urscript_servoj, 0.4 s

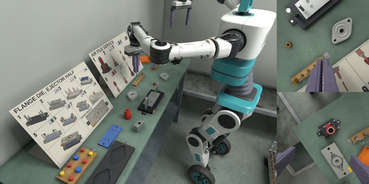R joints 111 36 -93 79 -75 102 -108, 520 -219 278, 0 0 -100, 47 88 0, 128. L joints 89 53 -86 88 89 -93 18, 510 321 132, 0 0 -100, 29 96 0, 4. Torso joints 353. Base. Camera -125 1102 706, 50 -63 -59, -79 -62 -1
servoj([1.9306, 0.6304, -1.6230, 1.3752, -1.3135, 1.7835, -1.8900]) # right
rq_move(0) # right
servoj([1.5557, 0.9271, -1.5062, 1.5404, 1.5589, -1.6198, 0.3173]) # left
rq_move(248) # left
set_torso([0.353])
set_base([0.000, 0.000, 0.0000])

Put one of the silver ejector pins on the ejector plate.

servoj([1.5524, 0.9897, -1.4878, 1.6099, 1.5676, -1.6423, 0.0168]) # left
rq_move(254) # left
set_base([0.000, 0.000, 0.0002])
